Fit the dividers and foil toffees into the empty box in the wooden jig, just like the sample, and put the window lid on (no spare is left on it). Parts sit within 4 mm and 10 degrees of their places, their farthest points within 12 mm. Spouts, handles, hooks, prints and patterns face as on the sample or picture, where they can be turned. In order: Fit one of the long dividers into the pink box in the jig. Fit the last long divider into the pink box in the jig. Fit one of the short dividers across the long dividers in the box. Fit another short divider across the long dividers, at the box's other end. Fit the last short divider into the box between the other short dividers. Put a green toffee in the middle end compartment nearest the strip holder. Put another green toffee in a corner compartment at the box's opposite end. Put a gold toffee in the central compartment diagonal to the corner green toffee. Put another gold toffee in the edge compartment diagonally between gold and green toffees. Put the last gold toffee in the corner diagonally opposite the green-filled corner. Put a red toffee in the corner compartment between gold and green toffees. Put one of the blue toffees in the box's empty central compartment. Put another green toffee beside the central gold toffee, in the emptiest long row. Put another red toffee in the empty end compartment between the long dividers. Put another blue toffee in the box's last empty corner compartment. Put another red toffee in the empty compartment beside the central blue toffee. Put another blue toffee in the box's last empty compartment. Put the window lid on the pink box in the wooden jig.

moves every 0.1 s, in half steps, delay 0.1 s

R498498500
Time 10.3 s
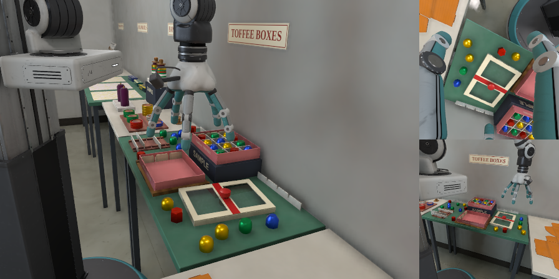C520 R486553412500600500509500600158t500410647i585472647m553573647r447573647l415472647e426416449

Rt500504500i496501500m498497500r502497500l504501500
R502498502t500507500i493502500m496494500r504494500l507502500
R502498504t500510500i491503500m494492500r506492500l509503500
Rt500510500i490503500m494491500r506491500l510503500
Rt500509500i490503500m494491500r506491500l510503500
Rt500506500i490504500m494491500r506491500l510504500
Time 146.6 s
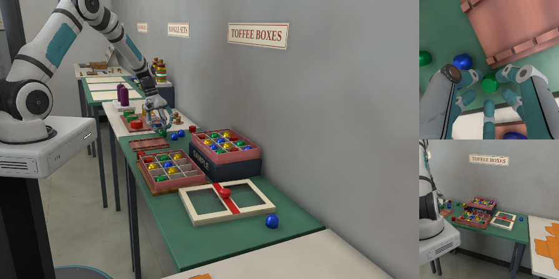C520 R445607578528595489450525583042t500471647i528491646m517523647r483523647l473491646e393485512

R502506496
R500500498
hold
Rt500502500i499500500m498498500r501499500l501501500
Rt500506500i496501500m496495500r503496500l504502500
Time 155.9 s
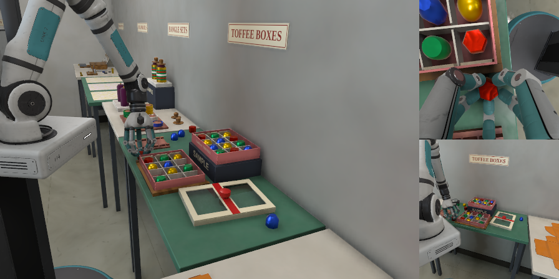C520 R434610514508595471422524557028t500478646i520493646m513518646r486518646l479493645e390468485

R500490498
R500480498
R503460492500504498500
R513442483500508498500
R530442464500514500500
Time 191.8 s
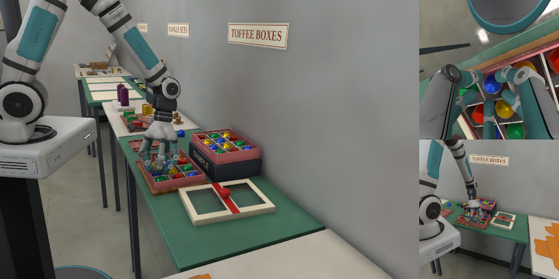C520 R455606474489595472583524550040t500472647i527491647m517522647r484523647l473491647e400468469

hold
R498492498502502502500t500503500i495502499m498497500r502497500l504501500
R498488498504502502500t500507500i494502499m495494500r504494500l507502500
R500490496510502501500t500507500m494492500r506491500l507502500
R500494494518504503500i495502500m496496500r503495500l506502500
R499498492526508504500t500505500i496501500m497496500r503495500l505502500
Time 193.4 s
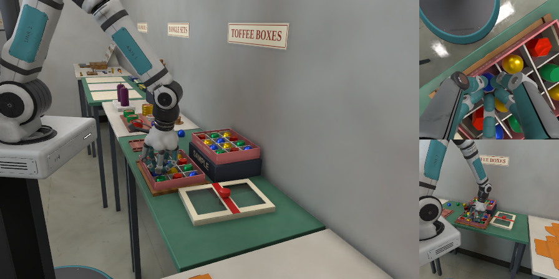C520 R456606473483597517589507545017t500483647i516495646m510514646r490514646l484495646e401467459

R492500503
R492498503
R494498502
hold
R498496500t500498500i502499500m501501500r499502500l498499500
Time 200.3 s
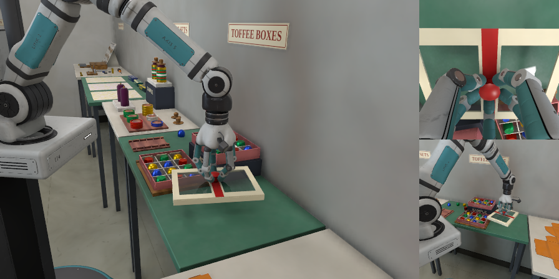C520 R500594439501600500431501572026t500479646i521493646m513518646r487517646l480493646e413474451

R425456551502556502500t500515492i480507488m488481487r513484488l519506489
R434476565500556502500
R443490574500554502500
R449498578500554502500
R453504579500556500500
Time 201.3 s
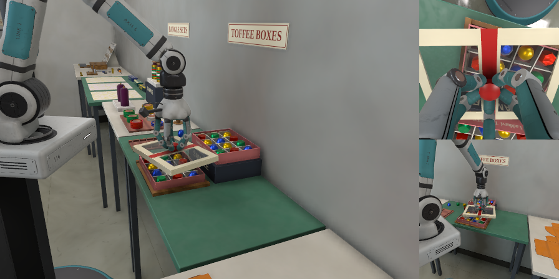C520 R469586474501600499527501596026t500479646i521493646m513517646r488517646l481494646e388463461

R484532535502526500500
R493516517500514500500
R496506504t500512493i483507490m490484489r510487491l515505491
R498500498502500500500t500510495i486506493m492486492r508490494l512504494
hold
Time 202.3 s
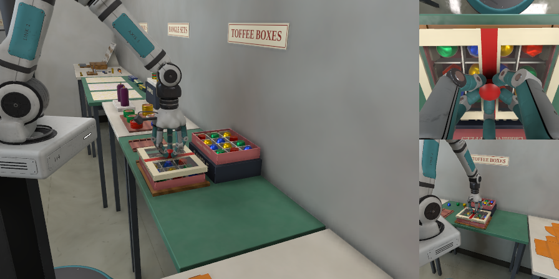C520 R464597485500600500551500586026t500479646i521493646m513518646r488517646l480494646e393465465

R498508498
R498508498
R498512498
R498514498
R498514498
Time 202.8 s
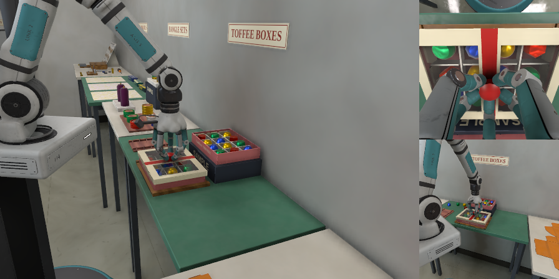C520 R465599485499600501551500586026t500479646i521493646m513518646r488517646l480494646e395466465

R498510498
R498504498
R498500498
Rr509490493
Ri485506491m491485490r510489492l513504493
Rt500509495i487505493m492488492r508491494l511503494
Rt500503499i496502498m497496498r503497498l504501498
Rt500499500i501500500m500500501r499500500l499500500
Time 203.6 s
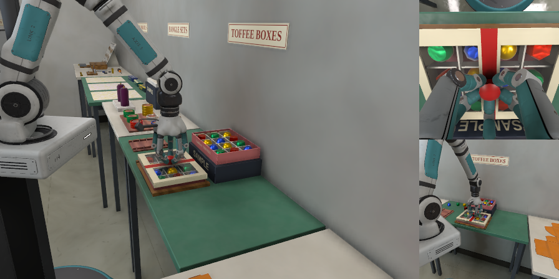C520 R465602485499600501551500586028t500478646i522493646m514519646r487518646l480493646e397466466

Rm500501500r499500500
Rt500499500r499501500l499500500
Rt500499500i501500500m501501500l499500500
Rt500497500i503499500m502502500r499503500l497499500
Rt500492500i507498500m505506500r496506500l492497500
Ri507498500
Ri504498500m503504500
hold
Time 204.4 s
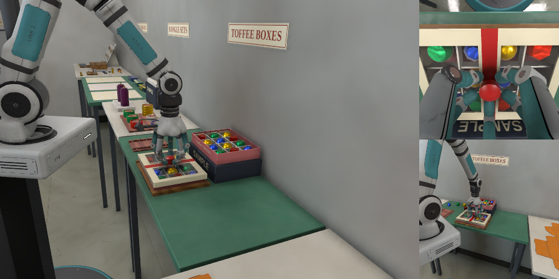C520 R464602485499600501551500586041t500471646i528491646m517524646r484523646l473491646e397466466

hold
hold
R498494500
R498486500
R498474498
R496460496
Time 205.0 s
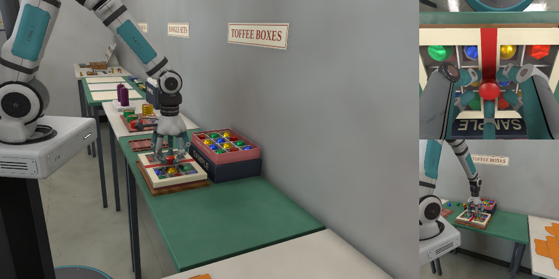C520 R465601485499600501551500586045t500469646i529490646m519525646r482525646l471490646e396466465

R492446495
R483438493
R477438490
R471442486
R467452484
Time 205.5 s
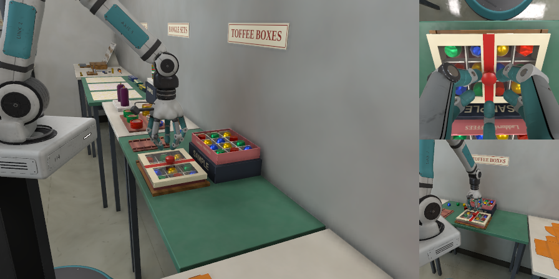C520 R462587484500600501551499586045t500469646i529490646m519525646r482525646l471490646e384462462

R467462484
R473474488
R481484491
R492492495
hold
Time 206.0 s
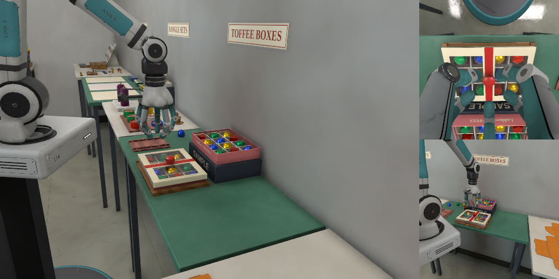C520 R454578481500600501551500586045t500469646i529490646m519525646r482525646l471490646e371461459

hold
hold
hold
hold
hold
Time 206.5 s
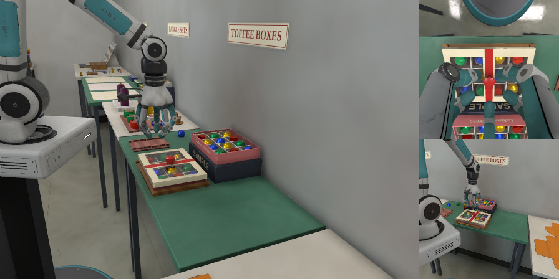C520 R454578481499600501551500586045t500469646i529490646m519525646r482525646l471490646e371461458

hold
hold
hold
hold
hold
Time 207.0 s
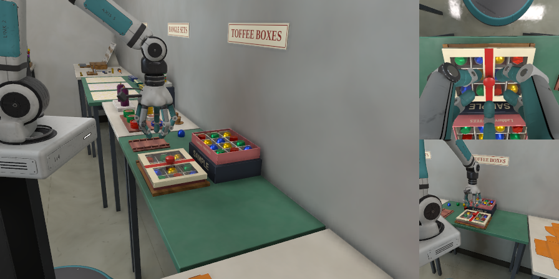C520 R454578481499600501551500586045t500469646i529490646m519525646r482525646l471490646e371461458

done
